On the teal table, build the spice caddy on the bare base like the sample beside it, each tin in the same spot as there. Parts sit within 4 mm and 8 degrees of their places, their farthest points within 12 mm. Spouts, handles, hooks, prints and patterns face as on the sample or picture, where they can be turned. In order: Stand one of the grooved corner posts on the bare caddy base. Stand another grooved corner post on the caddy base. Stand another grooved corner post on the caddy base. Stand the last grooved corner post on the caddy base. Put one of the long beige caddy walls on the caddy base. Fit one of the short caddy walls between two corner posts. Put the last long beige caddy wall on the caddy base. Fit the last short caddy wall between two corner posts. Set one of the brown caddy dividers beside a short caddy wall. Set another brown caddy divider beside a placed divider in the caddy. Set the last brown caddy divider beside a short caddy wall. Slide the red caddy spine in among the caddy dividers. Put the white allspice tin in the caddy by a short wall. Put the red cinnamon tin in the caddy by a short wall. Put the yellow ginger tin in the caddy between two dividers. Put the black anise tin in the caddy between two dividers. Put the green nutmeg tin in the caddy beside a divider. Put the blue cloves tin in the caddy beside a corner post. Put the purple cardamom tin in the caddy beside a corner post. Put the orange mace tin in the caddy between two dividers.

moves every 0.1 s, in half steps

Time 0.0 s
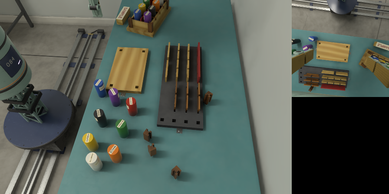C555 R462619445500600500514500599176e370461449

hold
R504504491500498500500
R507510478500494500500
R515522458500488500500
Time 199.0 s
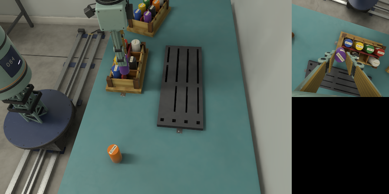C555 R477648401500600500494500600038e397480424

R508496515500462500500
R509500514500462500500
R509502514502462500500
R509506514502462500500
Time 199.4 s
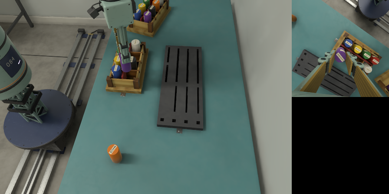C555 R479648404500600500466500594038e398481426

R509510512500462498500
R509522512500464498500
R507532513500468500500
R506534507500480500500
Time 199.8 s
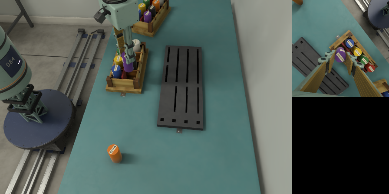C555 R481652407500600500442500581038e401483427

R503526503
R500512500
hold
R498500500
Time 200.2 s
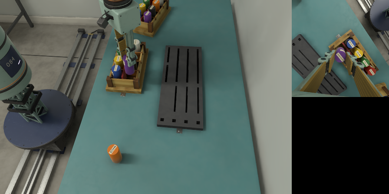C555 R481656407500600500439500580038e403485426

hold
R500502500500498500500
R500510500
R500524500
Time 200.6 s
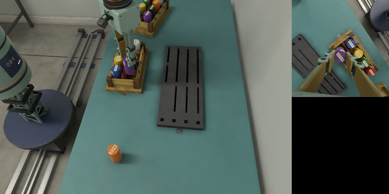C555 R481657407500600500439500579038e404485426

R500542500
R500554500
R500556500
R500552500
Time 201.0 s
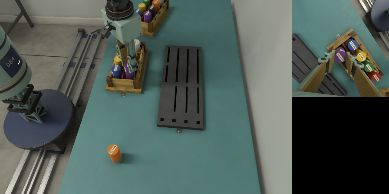C555 R481667407500600500439500579038e410491425

R500538500
R500522500
R500510500
R500504500500500500513
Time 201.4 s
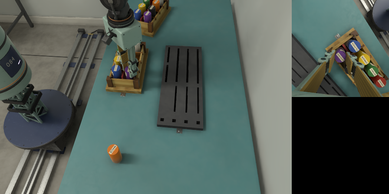C555 R481673407500600500439500579038e413494424

hold
hold
hold
hold
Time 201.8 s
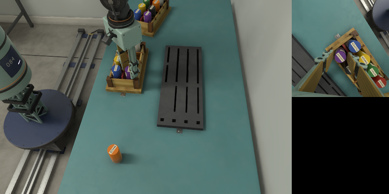C555 R481674407500600500439500579051e413494424

hold
hold
hold
R500486500
R500468500
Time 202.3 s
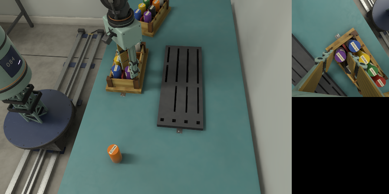C555 R481672407500600500439500579051e412493424

R500448500
R499440494500502500500
R495448470500504500500
R491466445500508502508
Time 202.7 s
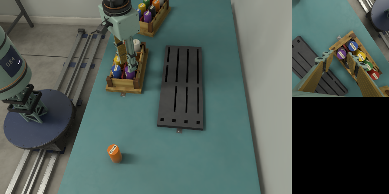C555 R480660403501600500440501580051e406487425

R491488416500512502500
R487500398500516502500
R484508389500516500500
R484514389500516500500
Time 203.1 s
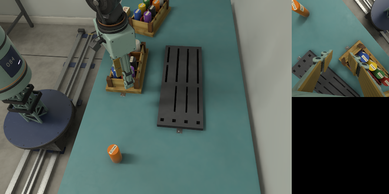C555 R478660382500600501450499586059e403489413

R485516391498516500500
R485516391496516501500
R485516391496516499500
R485514391496516499500
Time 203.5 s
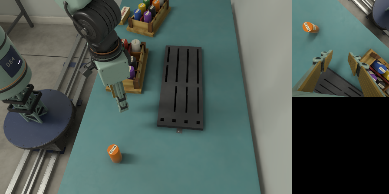C555 R475663358500600501460499592059e403494398

R485514391496516501500
R485514393496516501500
R487516392496516499500
R486514396496516499500
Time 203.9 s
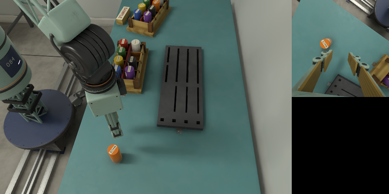C555 R472666335500600501472499596059e402500384

R487512409496514499500
R491512424496510499500
R495508450496506501500
R497506470496504501500
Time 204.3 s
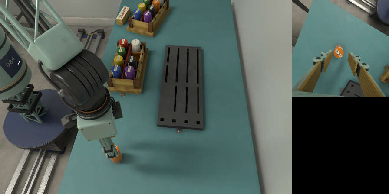C555 R470668321499600501479499598059e400506375

R499502486
hold
hold
hold
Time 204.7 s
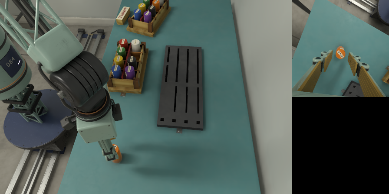C555 R470668320500600500479500598059e400506374

R500510502
R500522502
R500536502
R500540500
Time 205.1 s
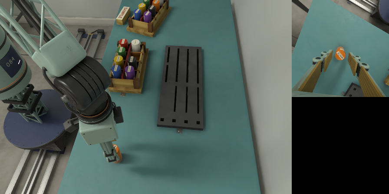C555 R470674320499600500479500598059e402508373

R500534500
R500522500
hold
R500504500
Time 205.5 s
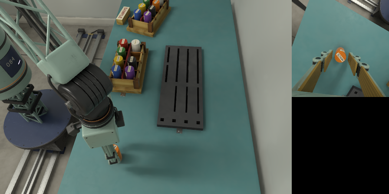C555 R470678320499600500479500598059e404511372

hold
R500500500500500500475
hold
hold
hold
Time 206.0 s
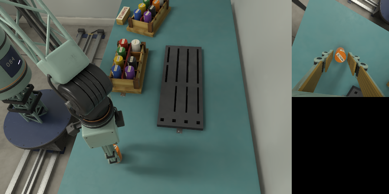C555 R470678320500600500479500598048e404511372

hold
hold
hold
R500500500500500500494
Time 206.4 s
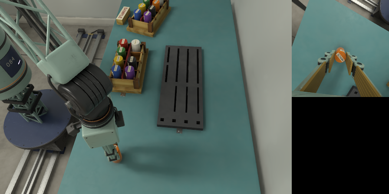C555 R470678320500600500479500598038e404511372

hold
hold
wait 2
R500486500
R500470500
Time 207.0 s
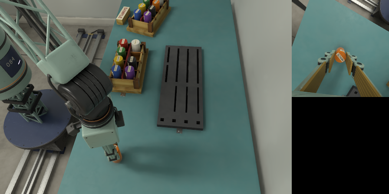C555 R470677320500600500479500598038e403510372

R500448502
R502438510
R504438536502496500500
R509448564502494500500
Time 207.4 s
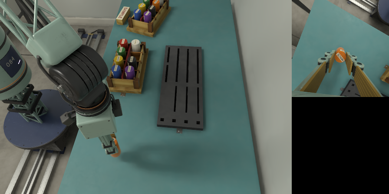C555 R471665323501600500478500598038e399503377

R512458588500490502500
R513466600500488502500
R514474606502488501500
R514478606502488501500
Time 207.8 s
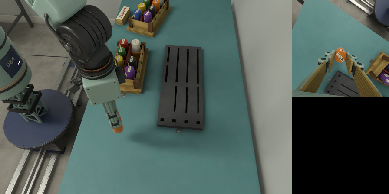C555 R473657343501600499470501596038e399494391

R514478606502488501500
R514478606504488501500
R514476606504488501500
R514478606504488501500
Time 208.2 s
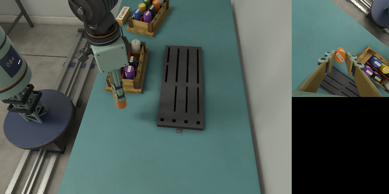C555 R476653366500600499462501592038e398487405

R515478607504488501500
R516478605504488501500
R516480605502488501500
R514482606502488501500
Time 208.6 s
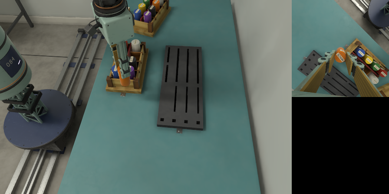C555 R479648389500600499454501589038e398482418

R515482607504488499500
R515486607504488499500
R515490609504488501500
R515498609504488501500
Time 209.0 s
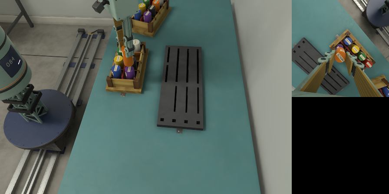C555 R482645412500600499446501584038e397479431

R516510605504488501500
R514522597504490499500
R511538575504492499500
R507548550502494500500
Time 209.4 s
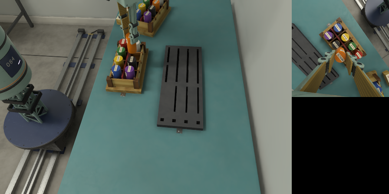C555 R484649432500600499440501580038e401481442

R505544523
R502532508
R500514500
hold
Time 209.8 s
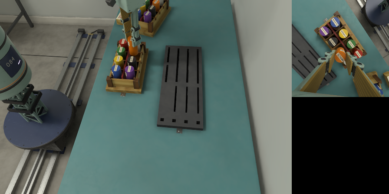C555 R485656435500600500439500579038e405484443

hold
hold
R500510500
R500524500
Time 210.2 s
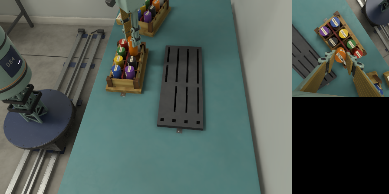C555 R485657435500600500439500579038e406485442

R500542500
R500554500
R500556500
R500552500
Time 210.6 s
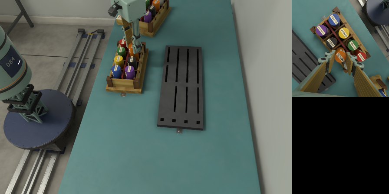C555 R485667435499600500439500579038e412490442

R500538500
R500522500
R498510500
R500504500500500500513
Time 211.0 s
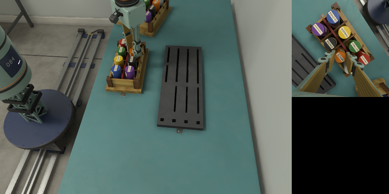C555 R485673435500600500439500579038e415493442

R500502500
hold
hold
hold
hold
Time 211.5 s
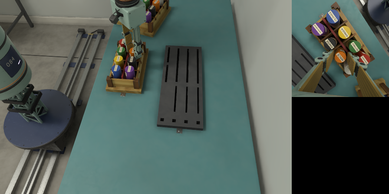C555 R485673435500600500439500579051e415494442

R500486500
R500468500
R500440500
R498420500
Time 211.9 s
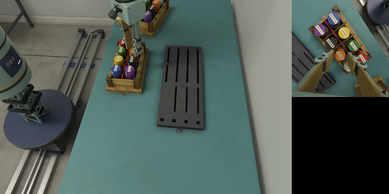C555 R485667435500600500439500579051e411490442

R490404502
R482404502
R474418502
R470436503
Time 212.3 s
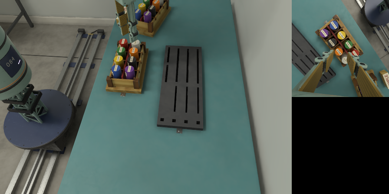C555 R481647436501600500439501579051e398478443

R474460504
R482476502500500502500
hold
hold
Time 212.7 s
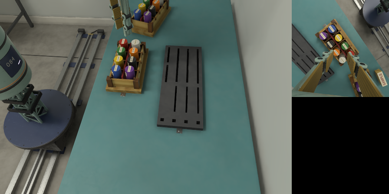C555 R477641436501600500439501579051e392474444

R502500500
hold
hold
hold
